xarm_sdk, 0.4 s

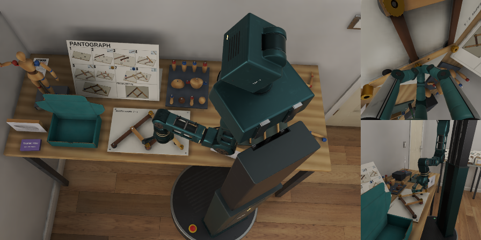R 320 133 862, 43 -27 -86, 73 -46 50, 0, tips 0 -3 151, 7 4 154, -8 4 153. Base. Camera -245 355 2328, 36 -19 -92, -48 -88 0
arm.set_servo_cartesian([319.9, 132.8, 861.8, 149.8, -0.2, 57.7])
arm.set_gripper_position(0)
arm.move_thumb(0.0, -3.5, 150.7)
arm.move_index(7.5, 4.3, 153.8)
arm.move_middle(-7.7, 4.5, 153.2)
base.move(0.0, 0.0, 0.0)

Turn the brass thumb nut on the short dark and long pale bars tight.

arm.set_servo_cartesian([320.9, 133.1, 855.7, 150.6, 0.1, 3.5])
arm.move_thumb(0.0, 4.1, 147.3)
arm.move_index(-7.7, -4.8, 144.5)
arm.move_middle(6.3, -3.6, 144.9)
